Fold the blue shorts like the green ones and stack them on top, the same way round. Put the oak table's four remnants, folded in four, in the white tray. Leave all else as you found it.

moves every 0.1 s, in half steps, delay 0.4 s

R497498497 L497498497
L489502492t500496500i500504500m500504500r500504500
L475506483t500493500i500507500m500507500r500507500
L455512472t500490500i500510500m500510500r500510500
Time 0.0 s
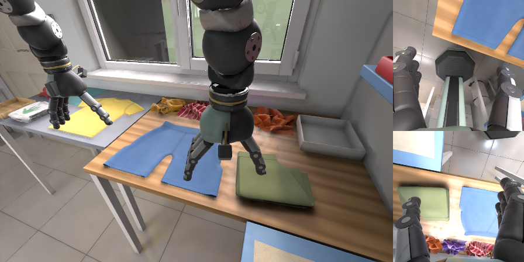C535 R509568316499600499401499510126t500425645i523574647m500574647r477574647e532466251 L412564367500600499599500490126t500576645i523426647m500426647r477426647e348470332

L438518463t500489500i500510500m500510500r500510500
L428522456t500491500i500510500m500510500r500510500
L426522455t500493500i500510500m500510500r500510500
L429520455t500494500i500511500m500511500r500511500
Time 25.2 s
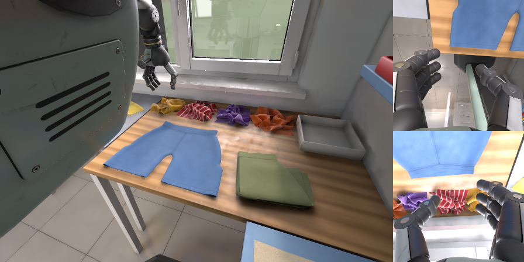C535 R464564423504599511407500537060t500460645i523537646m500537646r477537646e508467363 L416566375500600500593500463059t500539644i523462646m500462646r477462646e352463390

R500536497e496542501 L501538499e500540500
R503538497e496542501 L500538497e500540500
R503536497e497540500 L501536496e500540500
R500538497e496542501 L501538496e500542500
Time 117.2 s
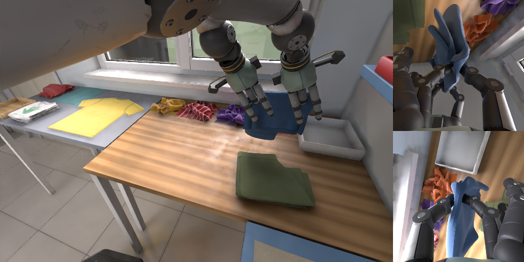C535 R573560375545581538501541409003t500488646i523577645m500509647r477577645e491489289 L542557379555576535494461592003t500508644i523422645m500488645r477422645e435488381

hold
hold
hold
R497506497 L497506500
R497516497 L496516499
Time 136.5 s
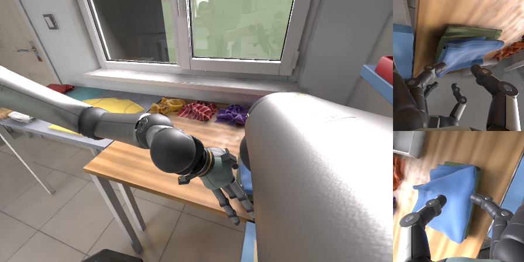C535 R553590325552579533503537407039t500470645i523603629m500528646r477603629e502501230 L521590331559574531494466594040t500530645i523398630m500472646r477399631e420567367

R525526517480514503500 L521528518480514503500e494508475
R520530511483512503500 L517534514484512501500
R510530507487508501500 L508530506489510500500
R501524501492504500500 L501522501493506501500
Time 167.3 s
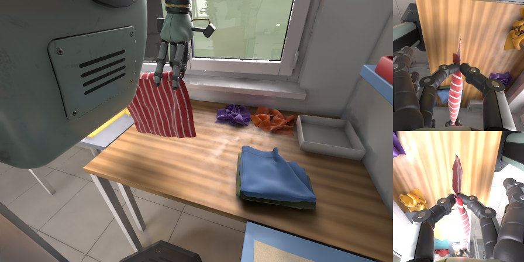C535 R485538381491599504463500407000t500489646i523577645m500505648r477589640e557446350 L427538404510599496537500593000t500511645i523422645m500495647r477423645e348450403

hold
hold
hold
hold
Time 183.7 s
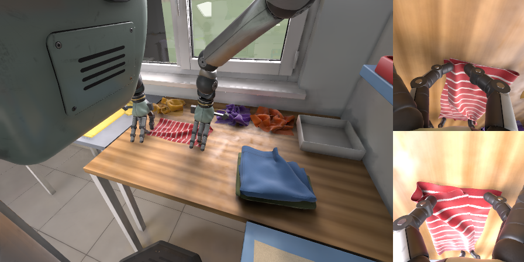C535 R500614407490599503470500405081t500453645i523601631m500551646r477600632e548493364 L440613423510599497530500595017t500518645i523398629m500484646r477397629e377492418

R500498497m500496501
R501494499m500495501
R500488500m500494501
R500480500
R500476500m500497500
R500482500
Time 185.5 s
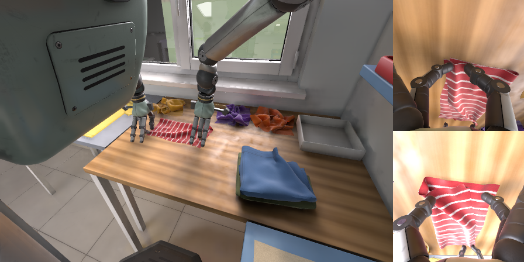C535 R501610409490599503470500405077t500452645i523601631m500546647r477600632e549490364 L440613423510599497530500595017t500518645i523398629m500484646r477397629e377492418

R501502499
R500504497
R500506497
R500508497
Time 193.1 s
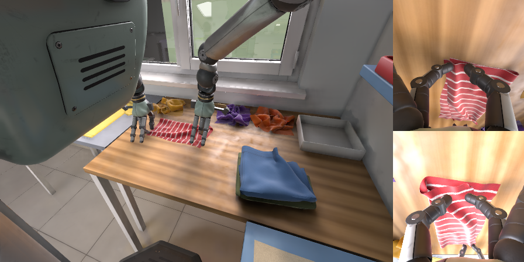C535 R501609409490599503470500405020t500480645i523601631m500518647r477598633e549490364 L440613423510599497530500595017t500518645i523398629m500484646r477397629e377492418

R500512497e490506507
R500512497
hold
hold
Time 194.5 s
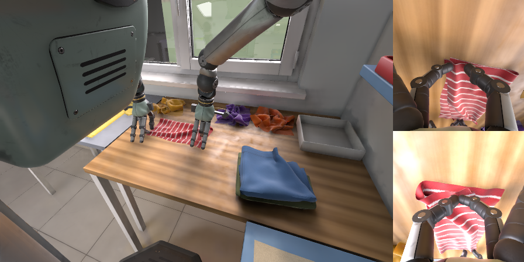C535 R501614409490599503470500405000t500494642i523601631m500507643r477598633e548492365 L440613423510599497530500595017t500518645i523398629m500484646r477397629e377492418

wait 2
R500494500t500490503m500508503r500503498
R500488500t500486503m500512503
R500486497t500485502m500514503r500504496
R500486497t500489501
hold
Rm500502500
hold
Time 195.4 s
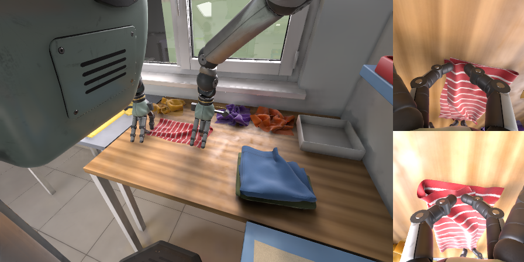C535 R501612409490599503470500405011t500485645i523601631m500514646r477600632e548492365 L440613423510599497530500595017t500518645i523398629m500484646r477397629e377492418

hold
R500498497
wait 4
R503502500
R501506501
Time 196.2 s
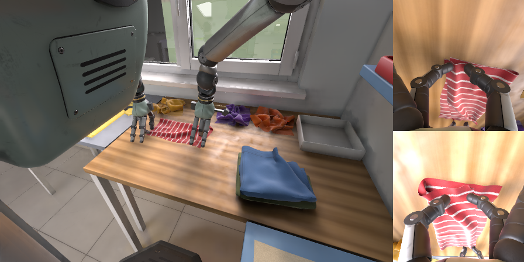C535 R501611409490599503470500405026t500477645i523601631m500521647r477602629e548491365 L440613423510599497530500595017t500518645i523398629m500484646r477397629e377492418

R501508501
R503508503
R503510503
R501508501
R501504499
hold
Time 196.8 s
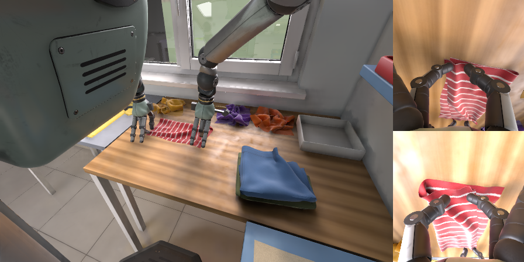C535 R501612410490599503470500405026t500477645i523601631m500521647r477602629e548491365 L440613423510599497530500595017t500518645i523398629m500484646r477397629e377492418

hold
Rt500504500m500496500
Rt500506500m500495500
Rm500495500
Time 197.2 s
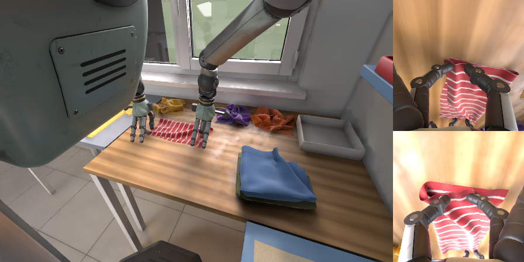C535 R502614411490599503470500405026t500477645i523601631m500521647r477602629e547493365 L440613423510599497530500595017t500518645i523398629m500484646r477397629e377492418

Rt500506500m500495500
Rt500506500m500495500
Rt500506500m500495500
Rt500506500m500495500
Rt500506500m500495500
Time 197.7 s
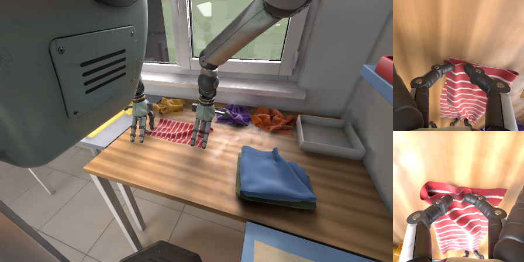C535 R502614411490599503470500405017t500482645i523601631m500517647r477602629e547493365 L440613423510599497530500595017t500518645i523398629m500484646r477397629e377492418

Rt500506500m500495500
Rt500506500m500494500
Rt500506500m500494500
Rt500507499m500493499
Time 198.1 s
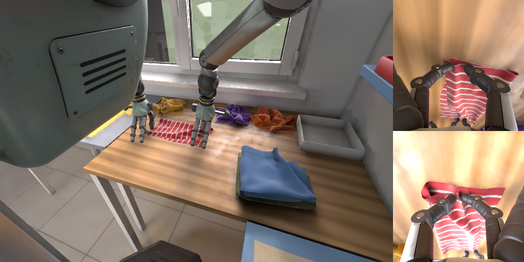C535 R502614411490599503470500405006t500488645i523601631m500511647r477602629e547493365 L440613423510599497530500595017t500518645i523398629m500484646r477397629e377492418

Rt500509496m500488495r500499501
Rt500521489i500499501m500470483r500496503
Rt500531480i500496503m500457469r500494505
Rt500533477i500493506m500454464r500494505
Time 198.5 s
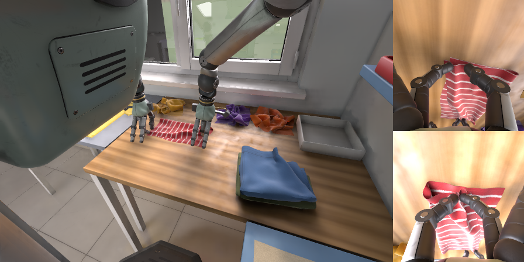C535 R502614411490599503470500405000t500491647i523601631m500509648r477602629e547493365 L440613423510599497530500595017t500518645i523398629m500484646r477397629e377492418

Rt500533478i500493505r500494505
Ri500494505m500455465r500493505
Ri500493505r500493504
Ri500493504r500493504
Ri500496502r500493504
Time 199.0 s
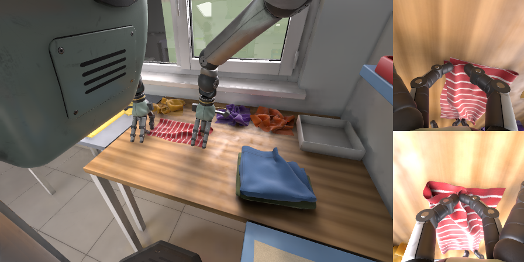C535 R502614411490599503470500405000t500492646i523596635m500508647r477597634e547493365 L440613423510599497530500595017t500518645i523398629m500484646r477397629e377492418

Ri500497502r500494503
Ri500495503r500494503
Rr500495503
Ri500498501
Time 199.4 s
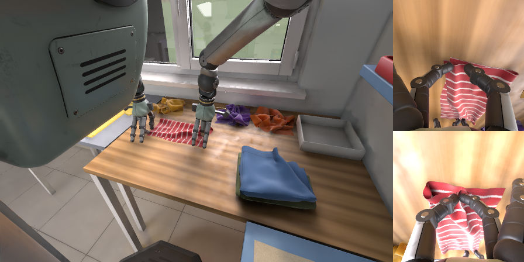C535 R502614411490599503470500405000t500492646i523587641m500508647r477588639e547493365 L440613423510599497530500595017t500518645i523398629m500484646r477397629e377492418

Ri500499500r500497502
Rr500496502
Ri500499500
Ri500497501r500498501
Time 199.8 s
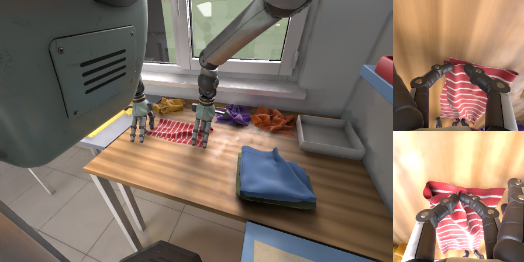C535 R502614411490599503470500405000t500492646i523583644m500508647r477582643e547493365 L440613423510599497530500595017t500518645i523398629m500484646r477397629e377492418

hold
Ri500497501
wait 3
R500496497
R499490493
R496484490
R496482487
R494488480
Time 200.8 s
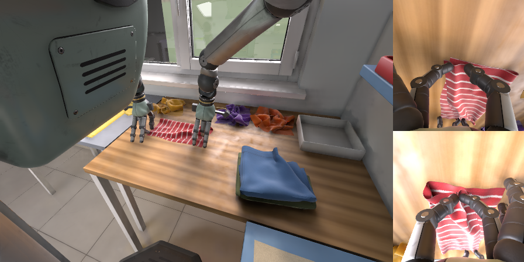C535 R502614411490599503470500405000t500492646i523578645m500508647r477577645e547493365 L440613423510599497530500595017t500518645i523398629m500484646r477397629e377492418

R491496475
R489498466
R487500462
R490500465
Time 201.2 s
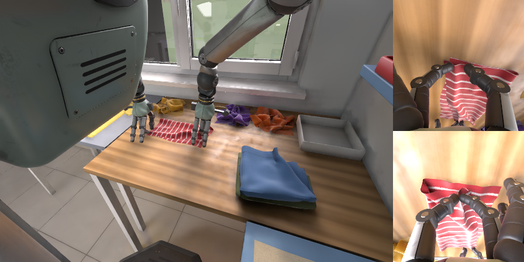C535 R501611409490599503470500405000t500492646i523578645m500508647r477577645e549491365 L440613423510599497530500595017t500518645i523398629m500484646r477397629e377492418

R490502467
R491504475
R494506480
R497508489
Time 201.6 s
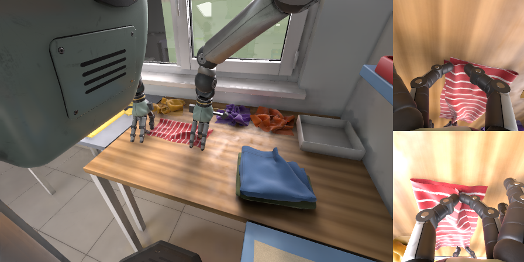C535 R499611403490599504470500405000t500492646i523578645m500508647r477577645e551491363 L440613423510599497530500595017t500518645i523398629m500484646r477397629e377492418

R499508496
R500506500
R501504501
hold
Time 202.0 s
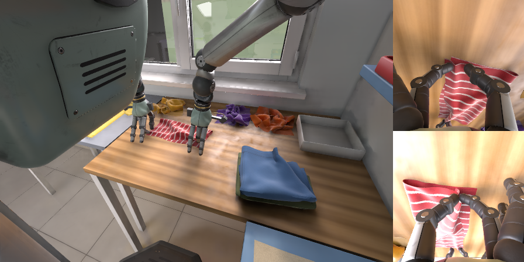C535 R497612397490599504470500405000t500492646i523578645m500508647r477577645e552492362 L440613423510599497530500595017t500518645i523398629m500484646r477397629e377492418

hold
hold
hold
R499492496
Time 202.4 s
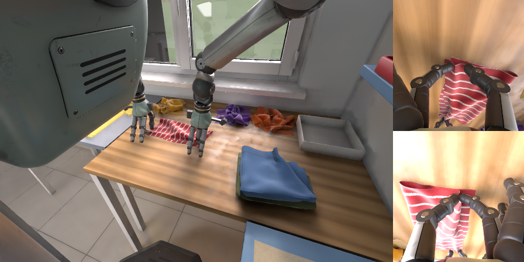C535 R497614397490599503470500405000t500492646i523578645m500508647r477577645e552493362 L440613423510599497530500595017t500518645i523398629m500484646r477397629e377492418

R497484492
R496478487e500484503
R494476483
R491484477
R491494475
R491500475
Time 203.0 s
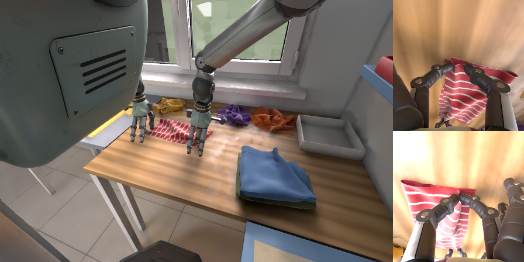C535 R497612397490599503470500405000t500492646i523578645m500508647r477577645e552492362 L440613423510599497530500595017t500518645i523398629m500484646r477397629e377492418

R491502475
R496506484
R497510494
R501512504
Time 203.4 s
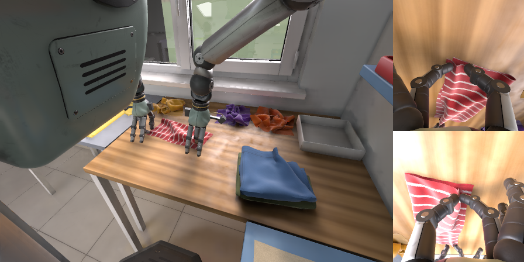C535 R495609393491599504470500405000t500492646i523578645m500508647r477577645e553490361 L440613423510599497530500595017t500518645i523398629m500484646r477397629e377492418

R504512507
R506510508
R506508511
R506506514
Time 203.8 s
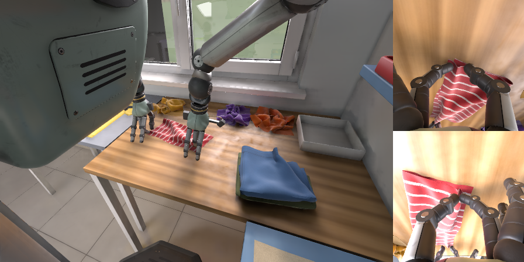C535 R494610390490599503470500405000t500492646i523578645m500508647r477577645e554491361 L440613423510599497530500595017t500518645i523398629m500484646r477397629e377492418

R507504516
R506500514
R504500510
R503500506
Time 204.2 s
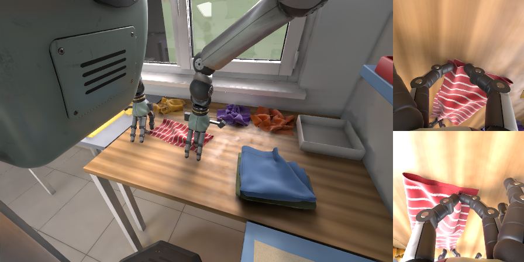C535 R495613392490599503470500405000t500492646i523578645m500508647r477577645e553493361 L440613423510599497530500595017t500518645i523398629m500484646r477397629e377492418

hold
hold
hold
hold
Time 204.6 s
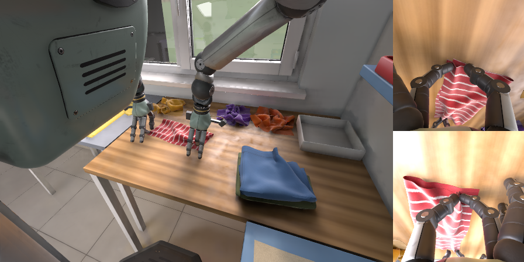C535 R496614395490599503470500405000t500492646i523578645m500508647r477577645e552493362 L440613423510599497530500595017t500518645i523398629m500484646r477397629e377492418

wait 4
Rt500530480i500501500m500457468r500501499
Rt500514490i500510495m500475484r500510495
Rt500491498i500517491m500504497r500516491
Rt500479499i500514492m500519499r500519489
Rt500477500i500513491m500522500r500513491
Rt500483500i500508493m500518501r500510492
Rt500492500i500507494m500507501r500504496
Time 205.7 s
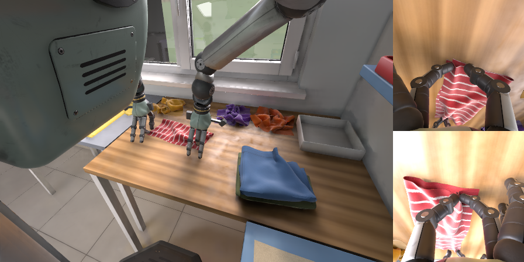C535 R497614395490599503470500405000t500492646i523581644m500508647r477580644e552493362 L440613423510599497530500595017t500518645i523398629m500484646r477397629e377492418

Rt500498500r500504497
Rm500499500r500504496
Ri500504496m500499500
Rr500503497
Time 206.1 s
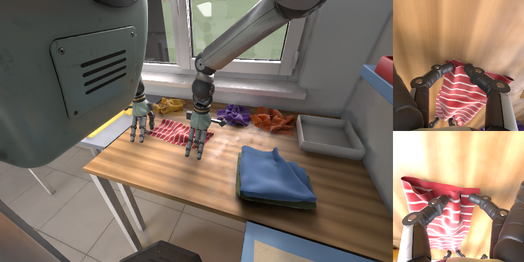C535 R497614395490599503470500405037t500472645i523599633m500527646r477597634e552493362 L440613423510599497530500595017t500518645i523398629m500484646r477397629e377492418

hold
hold
hold
hold
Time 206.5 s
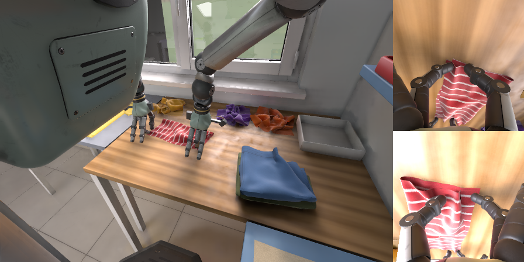C535 R497614395490599503470500405040t500470645i523599632m500528647r477600631e552493362 L440613423510599497530500595017t500518645i523398629m500484646r477397629e377492418

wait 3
R500490497 L500488497t500503500m500497500
R499480496 L499478499t500506500m500494500
R499468496 L499466499
R499462496 L499460499
R500464500500508500500 L497462500
R500470500499514499500i500504496e499482504 L494466503e497476500
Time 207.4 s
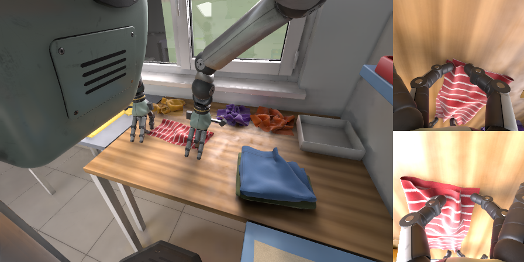C535 R497613395490599503470500405040t500470645i523598633m500528647r477602629e552493362 L440612423510599497530500595018t500519645i523398629m500483646r477397629e376491418

R496474501497522497500e493484507 L493468510500502500500
R492474506497528497500 L490470516500504500500
R490474507497530497500 L486472523
R489474511497530497500i500504496 L483472528500502500500
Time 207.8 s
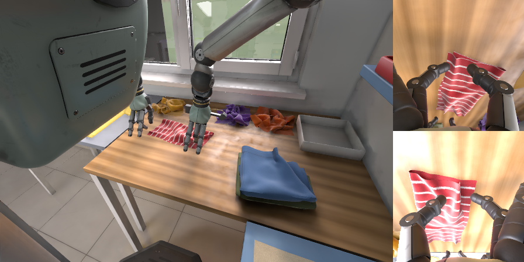C535 R496606395490599504468500405040t500470645i523598633m500528647r477602629e554488361 L440605423510599497530500595028t500524645i523398629m500478646r477397629e374487418

R486476514499530496500 L483472534500504500500
R484478516499530496500i500506494 L483474537
R483480517497530497500 L480476540500502500500
R483482517497530497500 L480480540500502500500
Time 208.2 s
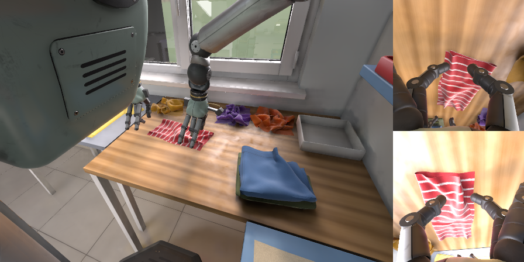C535 R495600397493600503450499413040t500470645i523598633m500528647r477602629e553486362 L438599427510599497532500595029t500524645i523398629m500478646r477397629e371482418

R482484518499532496500i500504496 L485480538500504500500
R480486517499532496500 L486482537
R482490516497530497500 L487486533501502501500
R483494514497530497500 L492488528
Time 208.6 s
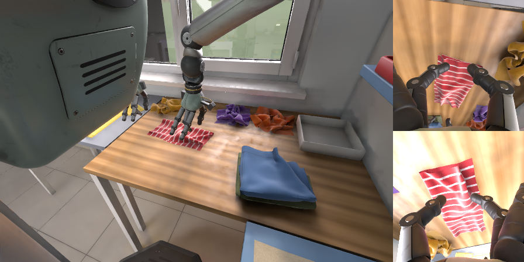C535 R492596401496600502432499427040t500470645i523599633m500528647r477602629e548485365 L433593436510599496534500594029t500524645i523398629m500478646r477397629e368478417

R484496513499530499500 L496490524500502500500
R486498511500530500500i500504496 L497492523
R486498511503530500500e479504510 L497492520
R484498513503532500500 L499492518
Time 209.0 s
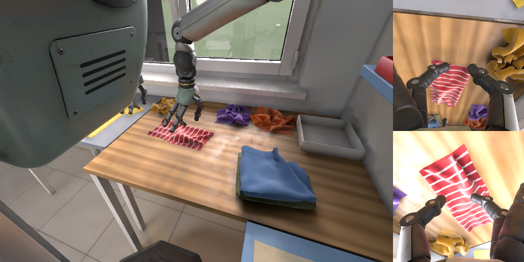C535 R488593405500600500416500445040t500470645i523599633m500528647r477602629e543486369 L430590444510599496536500593029t500524645i523398629m500478646r477397629e368476417

R484498513500532500500 L496494518
R486500511500530500500i500504496 L496496518
R486500511501530501500 L499494518
R483500511501530501500 L500494517
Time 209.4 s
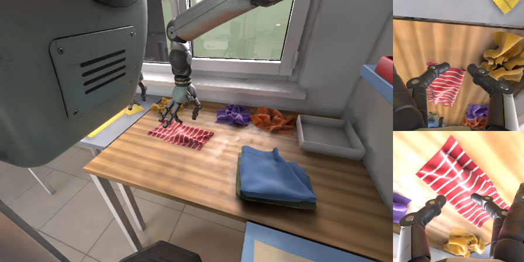C535 R484593408500600500406500466040t500470645i523598633m500528647r477602629e538487371 L429588450510599496537500593029t500524645i523398629m500478646r477397629e369476417

R483498511500530500500 L500494514
R484500510500530500500i500504496 L500494514
R483500511503530500500 L500494514
R484500513503530500500i500506494 L501496516
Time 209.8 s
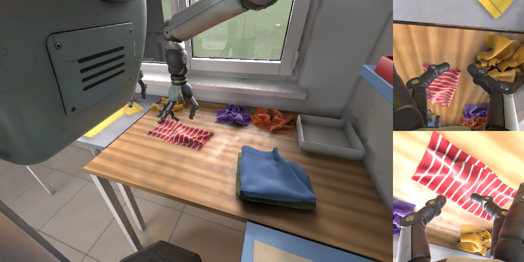C535 R481593411500600499401500489040t500470645i523598633m500528647r477602629e534489372 L428588454510599496537500593029t500524645i523398629m500478646r477397629e371475418

R484500513500532500500 L504496513
R484502510500530500500 L504496510
R486502509501524501500i500504496e477504509 L503498508
R490500504501518501500e484494507 L501498504
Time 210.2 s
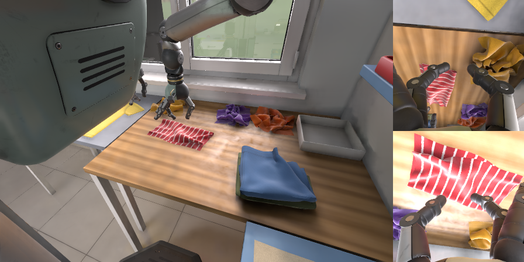C535 R477593414500600500401500512040t500470645i523598633m500528647r477602629e530492373 L428587458510599496537500593029t500524645i523398629m500478646r477397629e372475418

R496498501
L501496499
hold
Ri500504496
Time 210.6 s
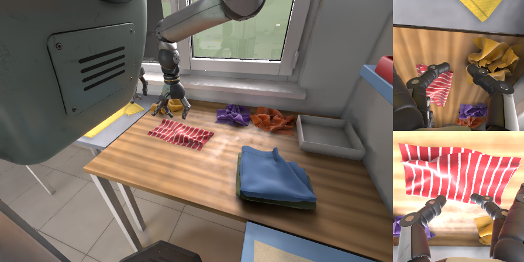C535 R473594417500600499406500533040t500470645i523599632m500528647r477602629e526493375 L429587461510599496537500593029t500524645i523398629m500478646r477397629e375476419

hold
hold
R506498492500494500500t500504500m500497500
R511498486501486499500t500504499i500504496m500494499
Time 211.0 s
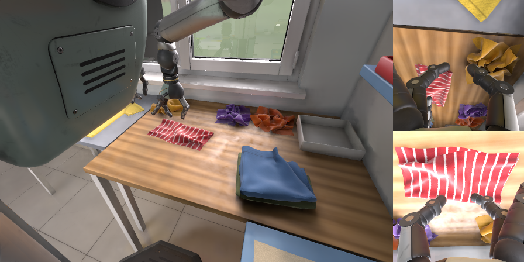C535 R473594418500600500407500537040t500470645i523598633m500528647r477602629e525493375 L429587462510599496537500593029t500524645i523398629m500478646r477397629e375476419

R518498482501478499500t500513496i500502498m500480494r500496504
R523500477501472501500t500502500i500504496m500498500r500501500
R524500476501468501500t500507499i500504497m500492498r500498501
R524502476501468499500t500496502m500508503r500501499
R524502476501468499500t500497501r500503497
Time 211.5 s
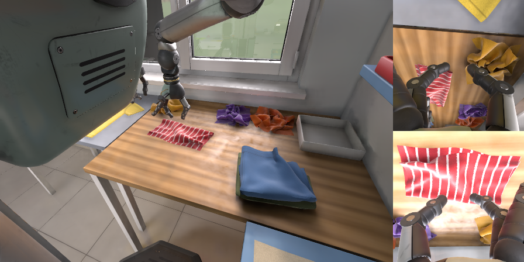C535 R474594417500600500405500532035t500472645i523598633m500525646r477602629e526492375 L429587462510599496537500593029t500524645i523398629m500478646r477397629e375476419

R521504476501470501500i500503497r500503498
R523504477501470501500i500502498r500504496
R523504477500468500500r500502498
R521506479500468500500
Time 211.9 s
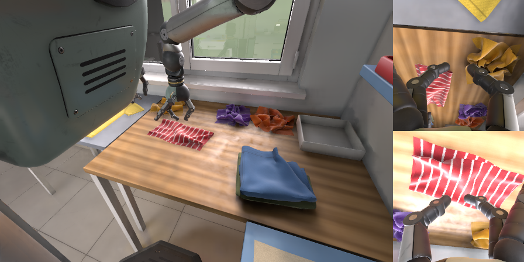C535 R479595412500600501400500510021t500478644i523600632m500517645r477599632e533491373 L429587462510599496537500593029t500524645i523398629m500478646r477397629e375476419

R520506477501468499500e520488491
R518506479503468500500e517488491 Le511496500
R518506479501470501500
R520508480500470500500 L503496497
